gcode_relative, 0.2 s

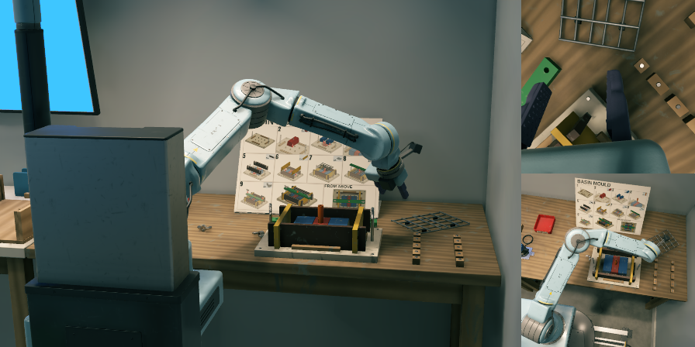R 541 -496 119, 50 -31 -81, -54 -84 0, 60. Base. Camera -1351 -539 631, 95 21 -24, 21 -98 -2

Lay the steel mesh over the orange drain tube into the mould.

G91 G1 X23.1 Y-24.1 Z-7.9 A0.4 B1.0 C-8.1 S60.2
